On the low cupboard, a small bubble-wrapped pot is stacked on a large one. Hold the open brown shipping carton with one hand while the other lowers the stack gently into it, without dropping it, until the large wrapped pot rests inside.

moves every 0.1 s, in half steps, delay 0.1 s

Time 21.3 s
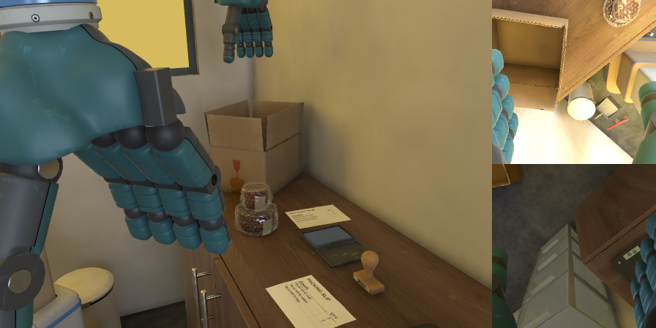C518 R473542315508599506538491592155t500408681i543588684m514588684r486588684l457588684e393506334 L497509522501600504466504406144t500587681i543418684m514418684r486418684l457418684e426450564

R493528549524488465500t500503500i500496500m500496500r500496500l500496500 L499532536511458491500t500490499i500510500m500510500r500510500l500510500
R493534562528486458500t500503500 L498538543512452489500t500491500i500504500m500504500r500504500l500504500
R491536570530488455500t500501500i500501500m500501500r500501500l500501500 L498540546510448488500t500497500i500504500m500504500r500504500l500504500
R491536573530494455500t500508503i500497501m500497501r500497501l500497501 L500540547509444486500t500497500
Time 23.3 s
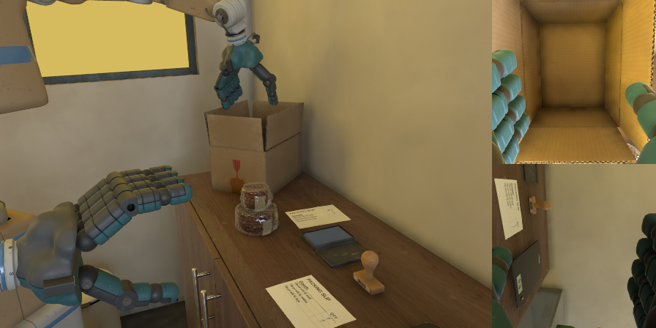C518 R468567372588512547511401506146t500412680i543584684m514584684r486584684l457584684e335550375 L501544556518593531586500449122t500575680i543427684m514427684r486427684l457427684e417457569

hold
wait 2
R496494499
hold
hold
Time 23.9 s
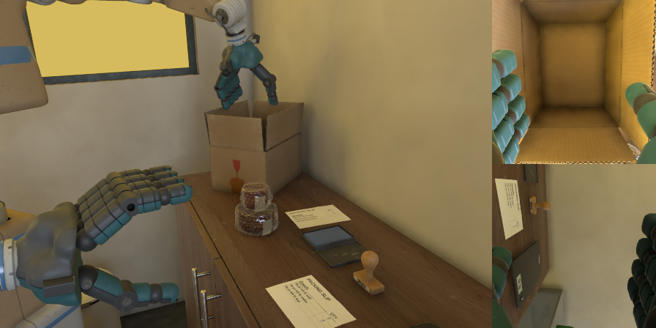C518 R468566372587513547511401506146t500412680i543584684m514584684r486584684l457584684e335550375 L501544556518593531586500449122t500575680i543427684m514427684r486427684l457427684e417457569

hold
L498510506
L500526513
L501540514
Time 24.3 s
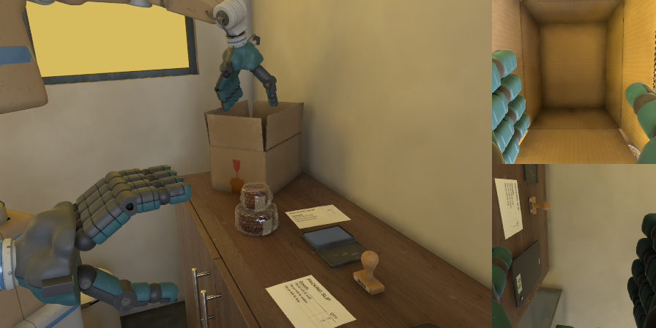C518 R468567372587513547511401506146t500412680i543584684m514584684r486584684l457584684e335550375 L501547558518593531586500449122t500575680i543427684m514427684r486427684l457427684e416463570

R497496500 L501552514
L501564511
L501574508500498500500
L502576507
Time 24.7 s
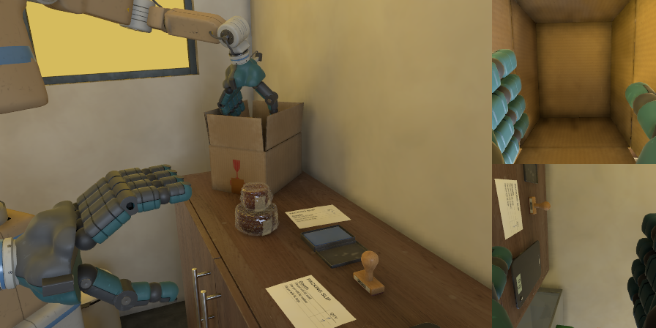C518 R468566372587513547511401506146t500412680i543584684m514584684r486584684l457584684e335550375 L502562561517594531586501449122t500575680i543427684m514427684r486427684l457427684e414483568

L502576507
L502568507
L500558506
L499546504
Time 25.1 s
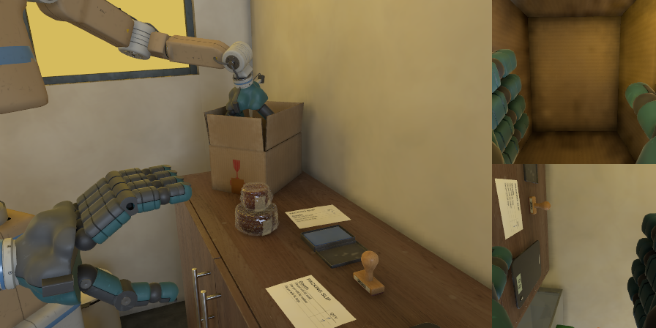C518 R468566372587513547511401506146t500412680i543584684m514584684r486584684l457584684e335550375 L503578563517594531586501449122t500575680i543427684m514427684r486427684l457427684e413499562

L499536504t500504500i500497500m500497500r500497500l500497500
L500526503t500509500i500492500m500492500r500492500l500492500
L499520502t500514500i500489500m500489500r500489500l500489500
L497510500t500513501i500486500m500486500r500486500l500486500
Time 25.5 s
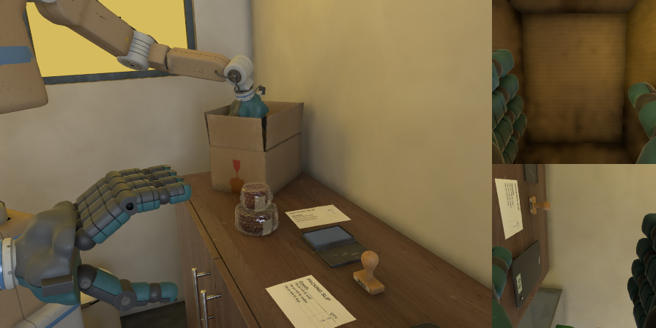C518 R468567372587513547511401506146t500412680i543584684m514584684r486584684l457584684e335550375 L504585563518594531586500449136t500582680i543420684m514420684r486420684l457420684e413505558

Li500489500m500489500r500489500l500489500
Lt500507500
Lt500507498
Lt500509497i500496498m500496498r500496498
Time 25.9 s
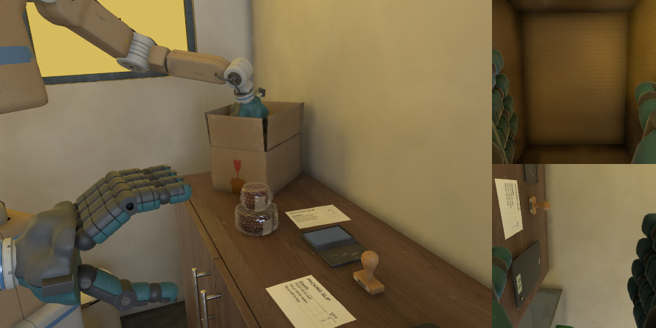C518 R468567372587513547511401506146t500412680i543584684m514584684r486584684l457584684e335550375 L504586564518593531586500449149t500588683i543413685m514413685r486413685l457413685e413506558

Lt500510496l500496498
Lt500511496i500495498m500495498r500495498l500495498
Lt500512496i500494498m500494498r500494498
Lt500513495l500494498
Lt500514493i500493497m500493497r500493497l500493497
Lt500515493
Lt500516492i500492497m500492497r500492497l500492497
Lt500517492l500492497
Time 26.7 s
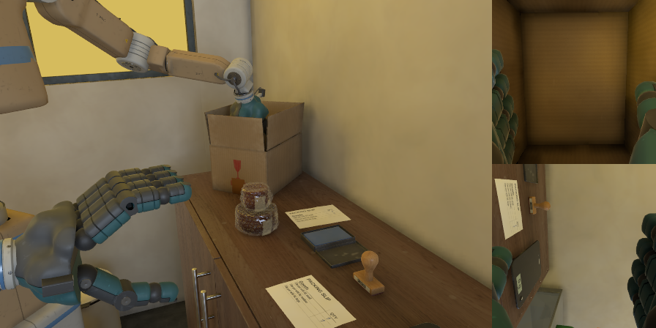C518 R468566372587513547511401506146t500412680i543584684m514584684r486584684l457584684e335550375 L504586564518593531586500449150t500587683i543412684m514412684r486412684l457412684e413506558

Lt500518491i500491497m500491497r500491497l500491497
Lt500520490i500491496m500491496
Lt500521489i500490496m500490496r500490496l500491496
L496494499t500522489l500490496
L496492499t500523488
Lt500524488i500489496m500489496r500489496l500489496
L497492500t500525487
Lt500526486i500488495m500488495r500488495l500488495
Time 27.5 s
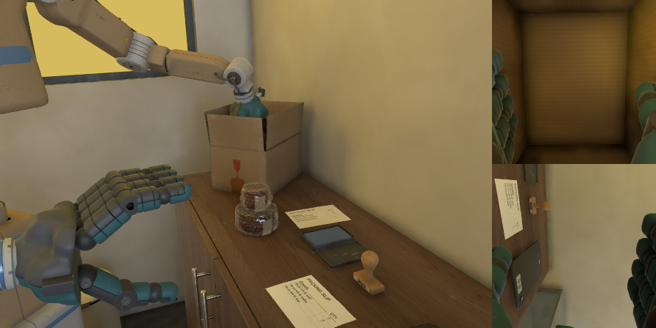C518 R468566372587513547511401506146t500412680i543584684m514584684r486584684l457584684e335550375 L504586564518593531586500449150t500587682i543412684m514412684r486412684l457412684e412505559

Lt500527486
Lt500529485i500487495m500487495r500488495l500488495
L497492497t500530485r500487495l500487495
L494480495500502500500t500531484i500486494m500486494
L491468492500504500500t500531483r500486494l500486494
L487458487498506499500t500532482i500485494m500485494r500485494l500485494
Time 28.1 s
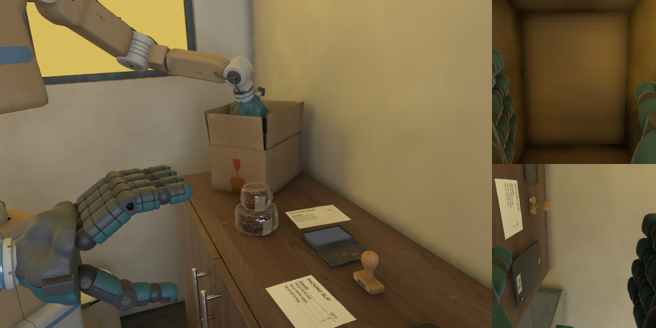C518 R468567372587513547511401506146t500412680i543584684m514584684r486584684l457584684e335550375 L503583563518593531586500448150t500588683i543412685m514412685r486412685l457412684e412503560

L485450480500510500500t500533481
L484440466500518500500t500534480i500484493m500484493r500484493l500484493
L482434453500526500500t500535480i500484493m500484493r500484493
L484432442500532500500t500536479m500483493l500484493
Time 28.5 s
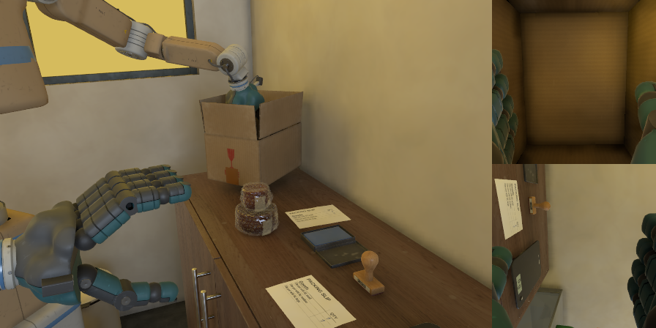C518 R468567372587513547511401506146t500412680i543584684m514584684r486584684l457584684e335550375 L501573557522593528580500439150t500588682i543412684m514412684r486412684l457412684e410491567

L486434436500534500500t500537479i500483493r500483493l500483493
L490436431500536500500t500538477i500482492m500482492
L494440427499536502500t500539477r500482492l500482492
L498448425499536502500
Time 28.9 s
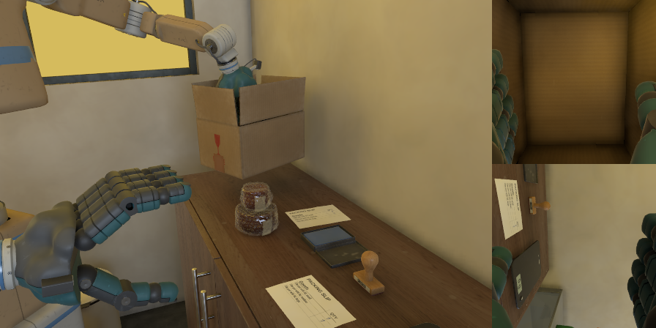C518 R468566372587513547511401506146t500412680i543584684m514584684r486584684l457584684e335550375 L498559542529593522561500420150t500588683i543412684m514412684r486412684l457412684e412476570

L502452423500536500500i500481492m500481492r500481492l500481492
L506456421500536500500i500480491m500480491r500480491
L508458418497536500500t500538477l500480491
L510462414497536500500i500480491m500479491r500480491l500480491
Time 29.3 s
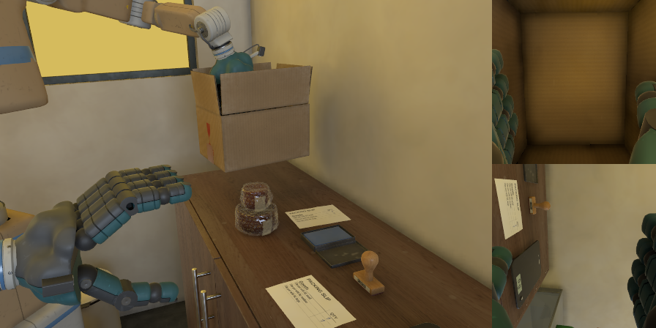C518 R468567372587513547511401506146t500412680i543584684m514584684r486584684l457584684e335550375 L499550525533593514536501407150t500588683i543412684m514412684r486412684l457412684e416477568

L513466409498536499500t500538477i500479491r500479491l500479491
L516472409498534499500t500537477i500479490m500479490r500479490
L516474406500534500500t500537477i500479490m500479490l500479490
L514478405500536500500t500538477r500480490
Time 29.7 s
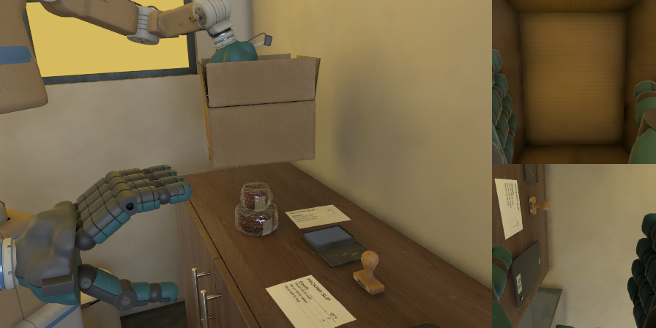C518 R468567372587513547511401506146t500412680i543584684m514584684r486584684l457584684e335550376 L503544505536593504509500400150t500586684i543410684m514410684r486410684l457410684e423494559

L516480404498536499500t500539478r500481491
L514484402498534499500t500540477
L513486401500534500500
L510490401500536500500l500482492
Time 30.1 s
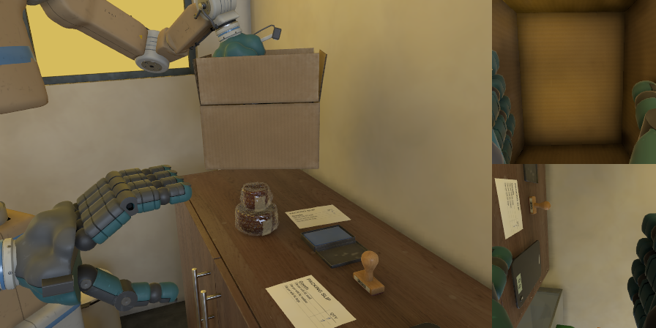C518 R468567372588513547511401506146t500412680i543584684m514584684r486584684l457584684e335550376 L507541484535593494482500402150t500584684i543409683m514409683r486409683l457409683e433512540

L507494401498536499500t500541476i500482492m500482492r500482492
L504498402498534499500t500542476l500483492
L501500402498534499500r500483492
L500502401500536500500i500483492m500483492l500483492
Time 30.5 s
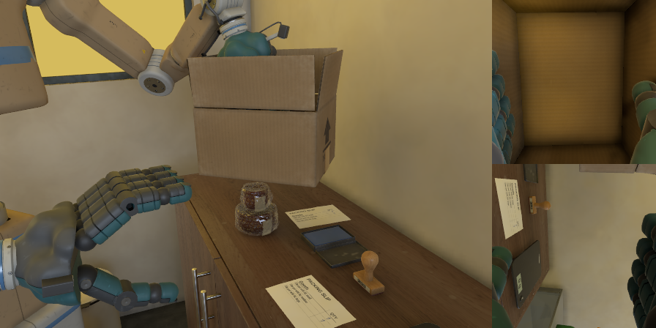C518 R468567372588513547511401506146t500412680i543584684m514584684r486584684l457584684e335550376 L509541462532593484455500411150t500585684i543409683m514409683r486409683l457409683e438523517

L499506402500534500500
L497510401498534499500
L497514404498534499500
L496520408498534499500
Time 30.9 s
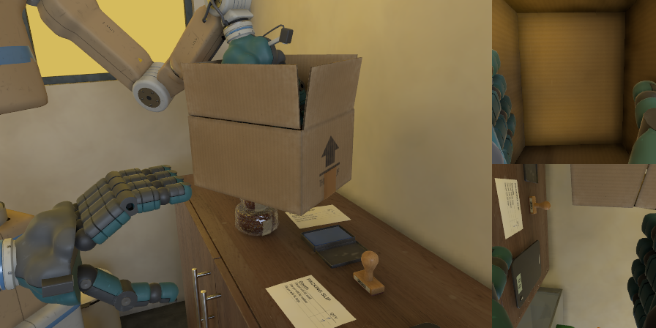C518 R468567372588513547511401506146t500412680i543584684m514584684r486584684l457584684e335550376 L509543440526594476432500426150t500585684i543410683m514410683r486410683l457410683e439528496

L495526410498536499500t500540476
L497536414498536499500
L499548421498534499500l500483492
L503566437498530499500
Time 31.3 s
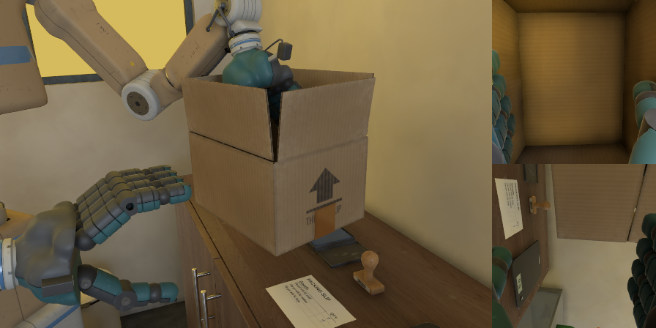C518 R468567372587513547511401506146t500412680i543584684m514584684r486584684l457584684e335550376 L509552420518594470414500448150t500585684i543410683m514410683r486409683l457409683e438529479

L505576457498524499500
L504578477498518499500
L502572491498510499500r500483492
L500562500498504499500
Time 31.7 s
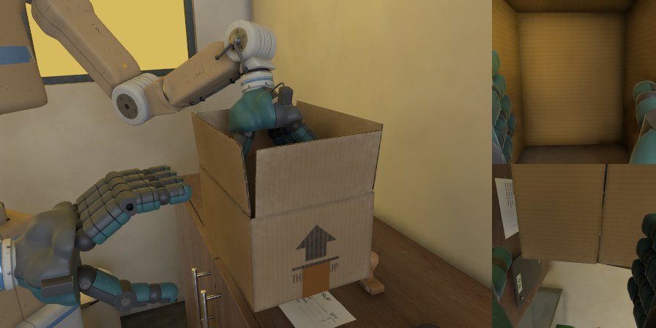C518 R468567372587513547511401506146t500412680i543584684m514584684r486584684l457584684e335550376 L510569410512594467406499465150t500585684i543410683m514410683r486410683l457410683e435530474

L500550503
L502538504
L499530504t500541476
L497524503501500498500
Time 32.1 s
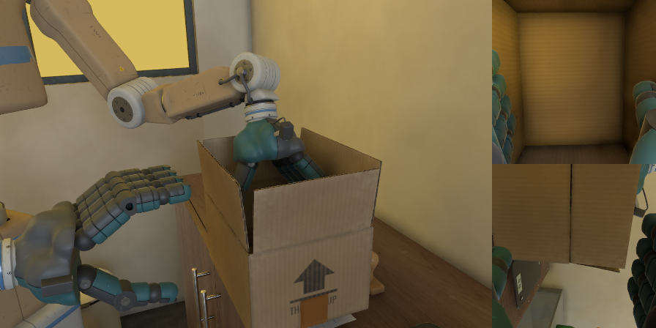C518 R468567372587513547511401506146t500412680i543584684m514584684r486584684l457584684e335550376 L511580410511593466406499466150t500585684i543410683m514410683r486410683l457410683e433532474

L499518502
L497514500i500482492m500482492
L496508502
L496502502t500540476
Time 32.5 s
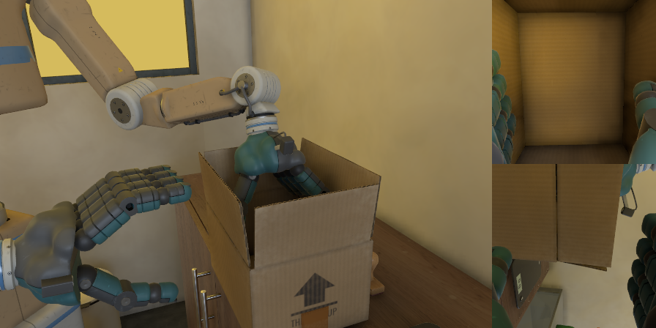C518 R468567372587513547511401506146t500412680i543584684m514584684r486584684l457584684e335550376 L511585410511594467406500467150t500586684i543410684m514410684r486410684l457410684e432532474

hold
Lr500482492
Lt500539476
Lt500521489i500495497m500495497r500495497l500495497
Lt500504495i500503499m500503499r500503499l500503499
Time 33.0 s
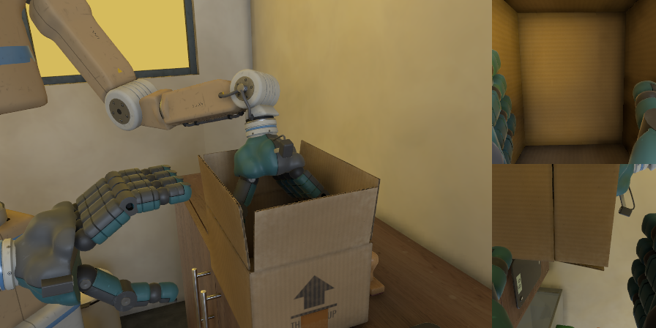C518 R468567372587513547511401506146t500412680i543584684m514584684r486584684l457584684e335550376 L511585411512594467406500467150t500586684i543410683m514410683r486410683l457410683e432533474

Lt500503497i500504500m500504500r500504500l500504500
Lt500499498i500505500m500505500r500505500l500505500
Lt500497499i500506500m500506500r500506500l500506500
Lt500496500i500505500m500505500r500505500l500505500
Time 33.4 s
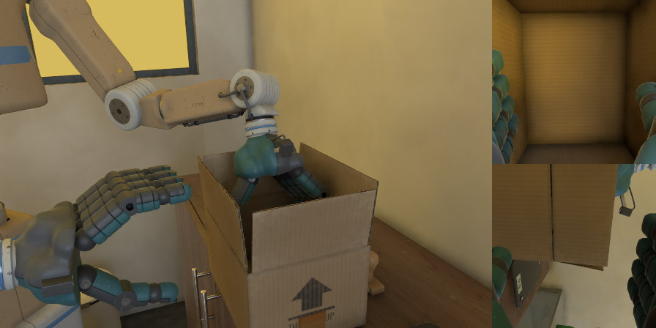C518 R468567372587513547511401506146t500412680i543584684m514584684r486584684l457584684e335550376 L511585410512593467406500467146t500587680i543416683m514416683r486416683l457416683e432532474

Lt500489503i500504501m500504501r500504501l500504501
Lt500498500i500501500m500501500r500501500l500501500
L499492502t500494502i500503501m500503501r500503501l500503501
L497474503t500489502i500506501m500506501r500506501l500506501
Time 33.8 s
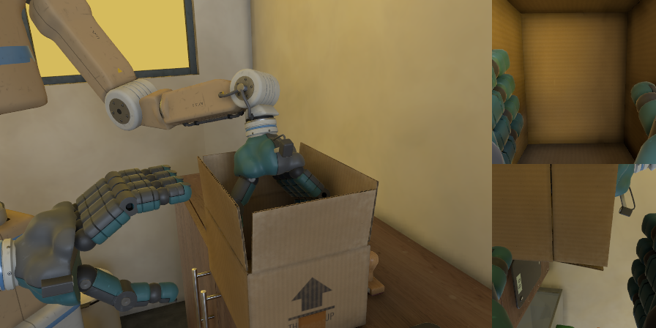C518 R468567372587513547511401506146t500412680i543584684m514584684r486584684l457584684e335550376 L511585411512594467406500467136t500581681i543420684m514420684r486420684l457420684e432532474

L496454502t500502499i500499500m500499500r500499500l500499500
L497434500i500498499m500498499r500498499l500498499
L498418499497500500500
L501404496
